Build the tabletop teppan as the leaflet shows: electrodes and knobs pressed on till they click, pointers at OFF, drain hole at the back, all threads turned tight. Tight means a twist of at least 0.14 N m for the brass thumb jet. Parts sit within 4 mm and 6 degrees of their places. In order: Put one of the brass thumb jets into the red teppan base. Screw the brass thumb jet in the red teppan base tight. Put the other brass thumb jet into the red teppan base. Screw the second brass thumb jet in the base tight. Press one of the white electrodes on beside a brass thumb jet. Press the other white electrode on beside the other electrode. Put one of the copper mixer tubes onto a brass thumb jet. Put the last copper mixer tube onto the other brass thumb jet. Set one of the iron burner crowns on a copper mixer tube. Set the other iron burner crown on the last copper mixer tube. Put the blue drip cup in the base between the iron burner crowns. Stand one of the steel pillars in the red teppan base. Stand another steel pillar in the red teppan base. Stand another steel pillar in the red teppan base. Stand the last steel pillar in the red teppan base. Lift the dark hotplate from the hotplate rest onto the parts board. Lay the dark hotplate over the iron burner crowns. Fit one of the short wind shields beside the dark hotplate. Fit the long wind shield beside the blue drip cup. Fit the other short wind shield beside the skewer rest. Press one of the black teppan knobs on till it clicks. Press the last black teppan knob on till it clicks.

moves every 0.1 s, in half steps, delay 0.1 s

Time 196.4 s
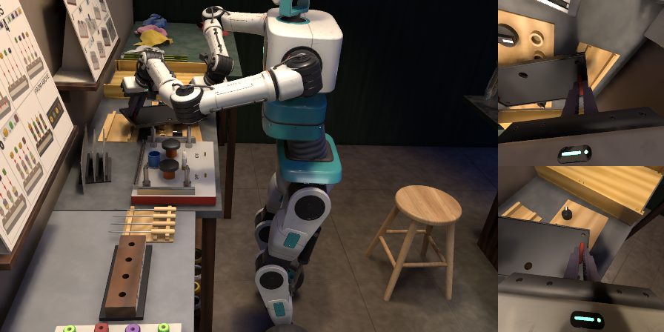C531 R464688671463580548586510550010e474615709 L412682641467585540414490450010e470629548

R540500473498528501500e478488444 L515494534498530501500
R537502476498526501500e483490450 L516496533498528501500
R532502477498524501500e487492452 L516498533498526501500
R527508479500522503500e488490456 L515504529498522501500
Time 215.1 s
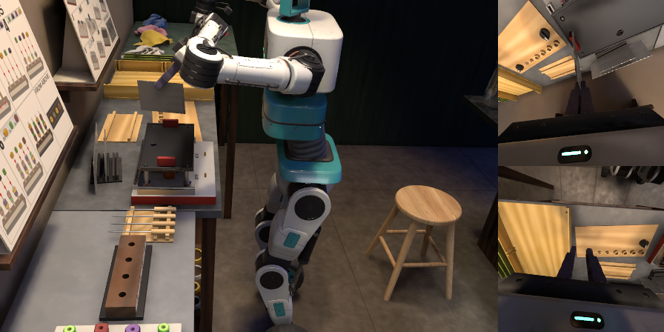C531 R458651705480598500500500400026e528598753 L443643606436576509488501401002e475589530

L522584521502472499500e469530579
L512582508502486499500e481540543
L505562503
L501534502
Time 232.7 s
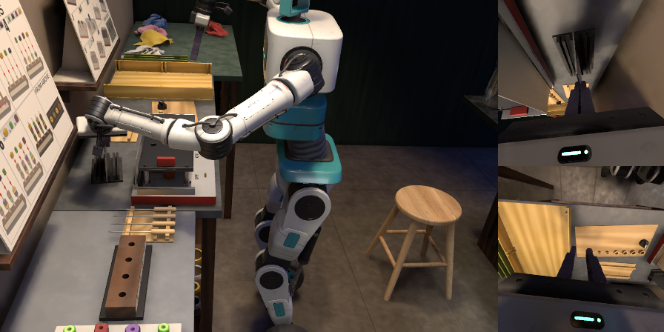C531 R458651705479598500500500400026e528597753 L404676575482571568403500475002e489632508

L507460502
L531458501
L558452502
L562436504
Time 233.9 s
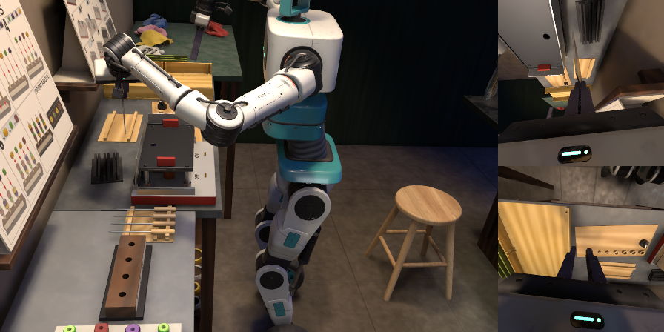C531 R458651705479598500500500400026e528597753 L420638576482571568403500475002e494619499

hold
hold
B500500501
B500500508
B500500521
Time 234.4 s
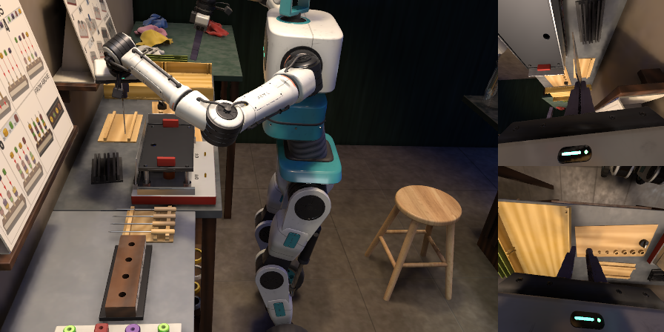C531 R457651705479598500501500400026e527597752 L420638576482571568403500475002e495619499

L500500497 B500500536
B500500549
R497500497 L500498497 B500500559
L500498497 B500500566
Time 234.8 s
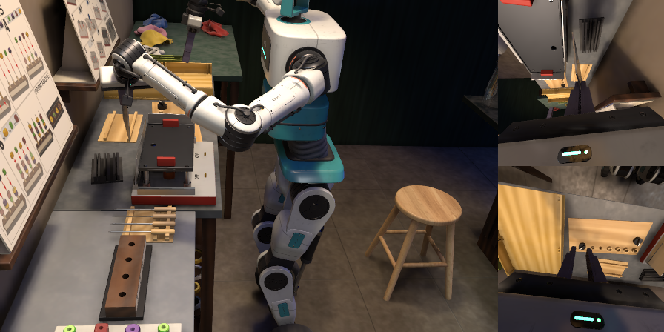C531 R447651692480598498513500401026e508597747 L426638559474571565407500463002e513619491

B500500569
B500500569
B500500566
B500500560
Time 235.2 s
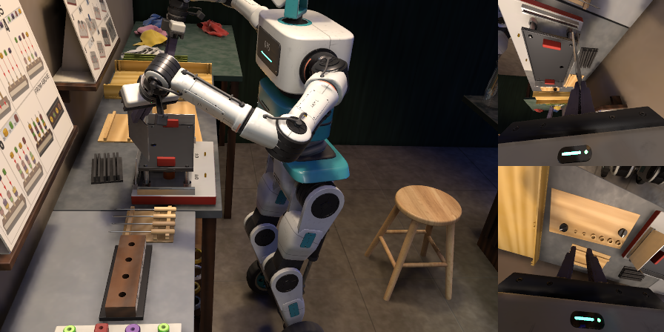C531 R434651666481598493534500406026e481597733 L441638532460571558417500444002e541619484

B500500550
R501500502 B500500538
L500500503 B500500524
hold
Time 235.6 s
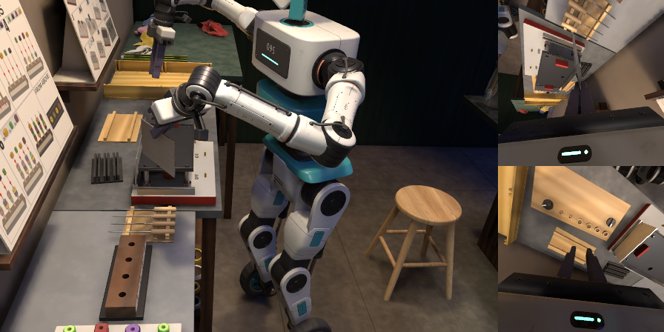C531 R428651648482598491547500412026e468597723 L456638516452571552426500432002e557619483

R500500503 L498500504
hold
hold
hold
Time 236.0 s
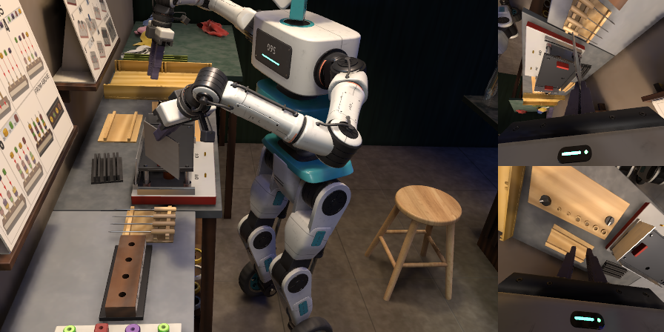C531 R428651648482598491547500412026e468597723 L455638516452571552426500432002e557619483

L496516514499478498500
L492534532498454494500
L493544542498444494500
L494548543498438494500
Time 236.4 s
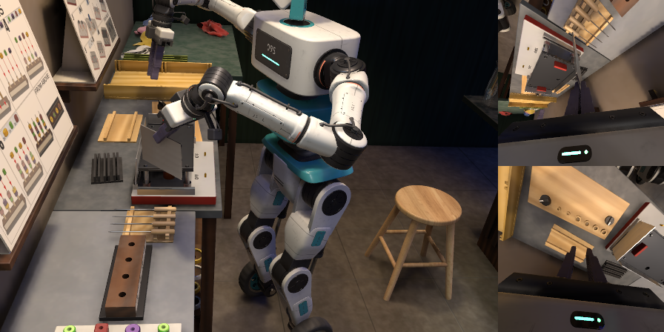C531 R428651648482598491547500412026e468597723 L454643521444573538444500417002e562620482

L495554545501436494500
L496556547501436494500e456532515
L497554541499440496500e436542523
L495550529500452497500
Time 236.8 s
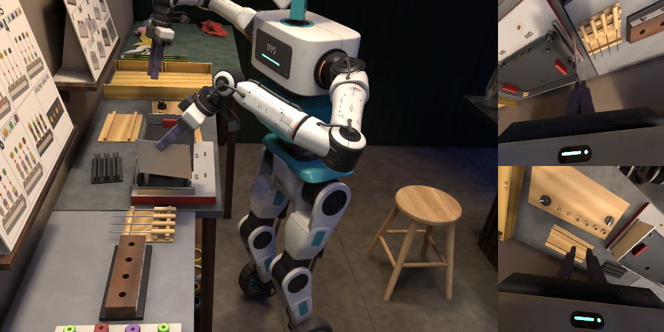C531 R428651648482598491547500412026e468597723 L453656531436576508489500401002e554626485

L498538517500470497500
L501518507502486499500
hold
hold
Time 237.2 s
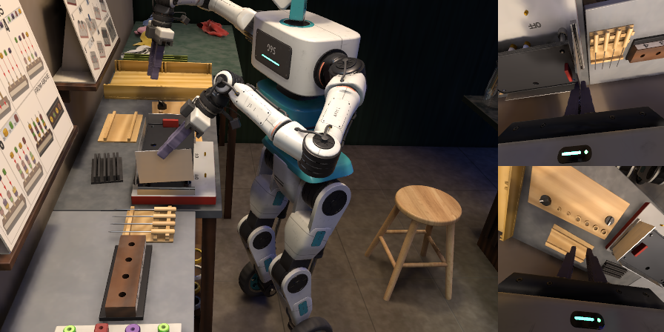C531 R428651648482598491547500412026e468597723 L453662534436577495508500400002e549629488

L499500498
L500504497
L502510493497500500500
L502516493
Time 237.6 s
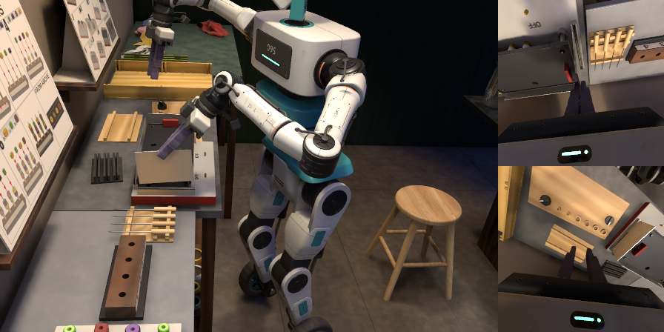C531 R428651648482598491547500412026e468597723 L453663534436577495508500400002e550629488

L500522497
L499522498
L492514499
L493508498500500503500
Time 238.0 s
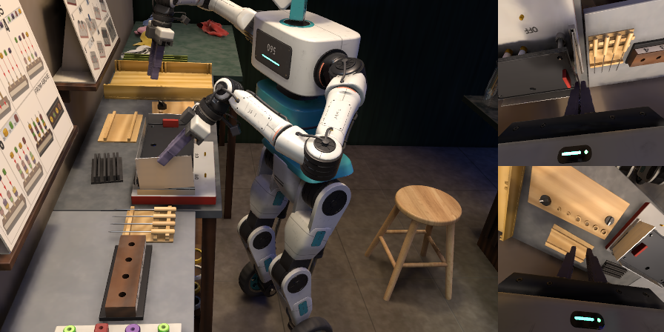C531 R428651648482598491547500412026e468597723 L453668533436577494508499400002e550631488

L504510499499500511500
L510512500498500517500
L508514501499500511500
L506512501
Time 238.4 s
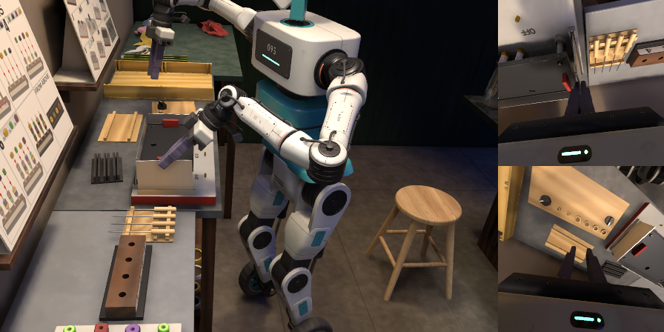C531 R428651648482598490547500412026e468597723 L454670533430571494508500400002e556634487

hold
L503502500500500500500
hold
hold
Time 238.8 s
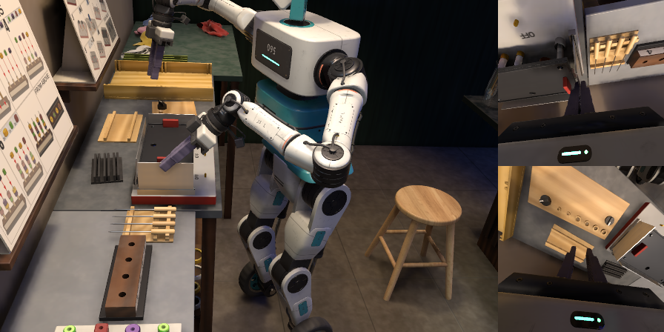C531 R428651648482598490547500412026e468597723 L454671533430571494508500400002e556635487

R500514523500518497495 L500502500500500500517
R499530547499540493500 L500498500
R500540564498554491500 L500474500
R500546574497564490500 L500446497
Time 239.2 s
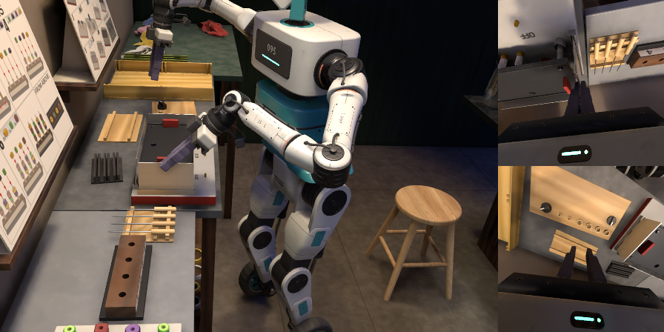C531 R428655655484598493529498404026e472602727 L454670533430571494508500400012e556634487

R501550578498568488500 L517434486501496494500
R500550580498568488500 L539436472503492488500
R501550578498568488500 L557452456506488482500e529452482
R503552577498566488500 L573470447507486479500e545454482
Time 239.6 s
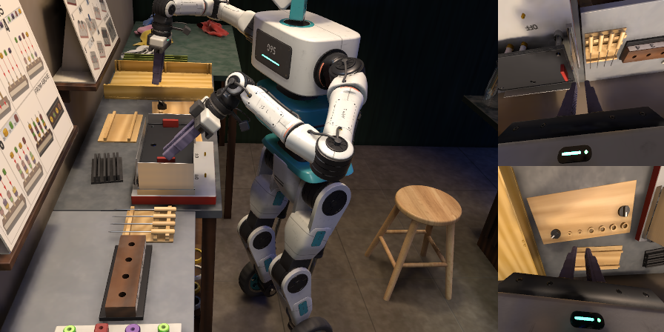C531 R428668674492600499470496405021e481611733 L462656527436576492514501401019e559625484

R500556577500566490500 L580484441507484477500
R501558571500564490500 L582492439506484475500
R501554553499548493500 L582494439506484475500
R500544536499530496500e517516505 L583496441508482475500
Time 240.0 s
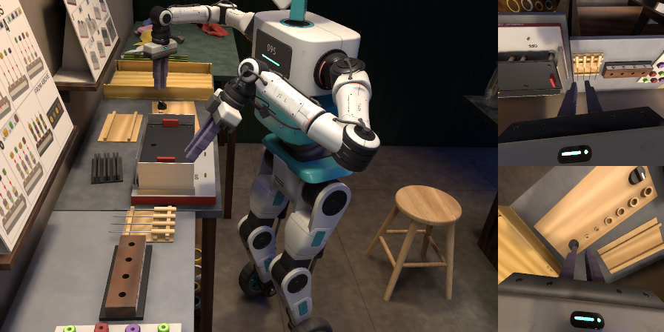C531 R429679688499600500433499426021e488616736 L478653516449586489525502403019e572618481

R500524516500514497500 L585496440508482475500
R500508503500504500500 L585496440507482474500
L583496441507484474500
L580494443506484475500
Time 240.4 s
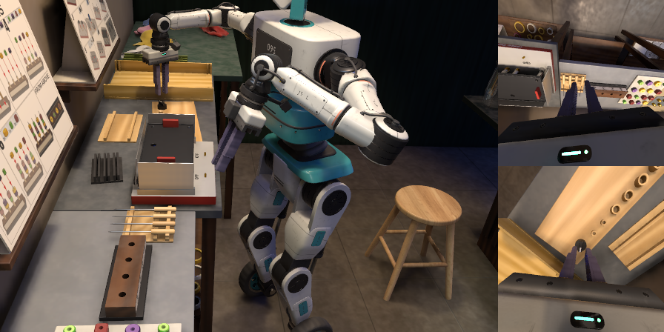C531 R429684692500600500426500433021e489617736 L497652503468594489538502408019e585613481

L565496453505486481500
L546498465504490486500
L526500482501494492500
hold
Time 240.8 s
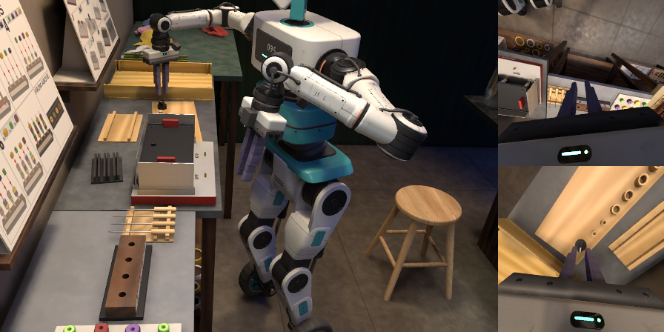C531 R429684692500600500426500433021e489617736 L510651493481598491546501411019e591612482

hold
hold
hold
hold
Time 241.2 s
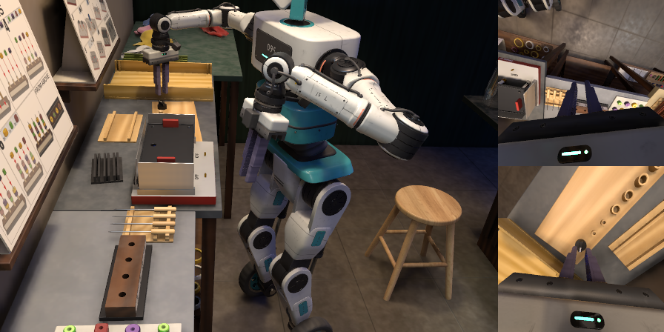C531 R429684692500600500426500432021e489617736 L510651493482598490547500412019e590612482

L498500501
hold
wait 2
R500516500
R500532500500498500500
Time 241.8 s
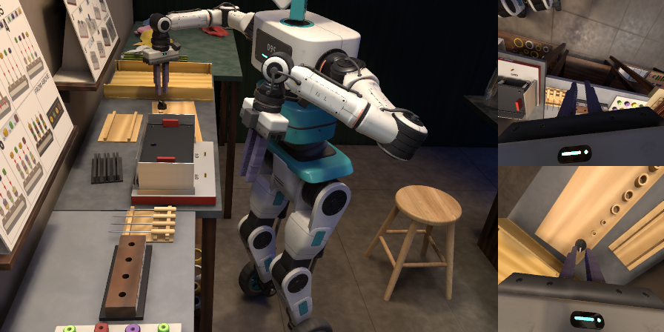C531 R429684691500600500426500432021e489617736 L510651493482598490547500412019e590612482

R500536500
R500536500
R500534500e494486499
R500528500e490482498
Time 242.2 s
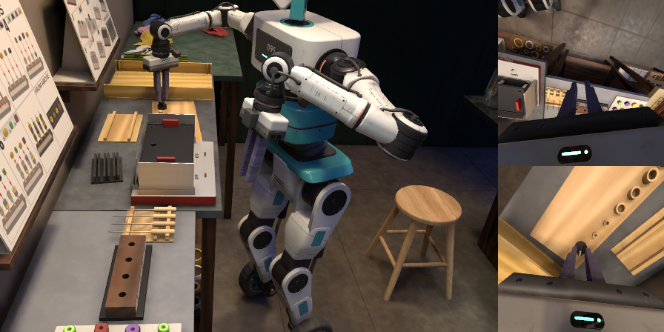C531 R429692692500600500427500432021e488615736 L510651493482598490547500412019e590612482

R502516499500500500500
hold
hold
R500500500500500500479
